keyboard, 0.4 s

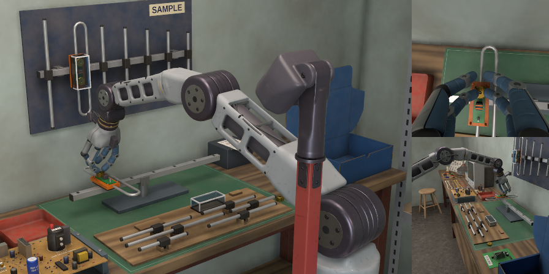R -322 673 1810, -29 91 29, 72 1 69, 10, tips 18 -13 147, 18 13 147, -18 13 146, -18 -11 144. Base. Camera 806, 0 31 95, 100 0 0

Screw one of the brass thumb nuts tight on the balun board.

> d6 w3 e21 ring 0 -2 2
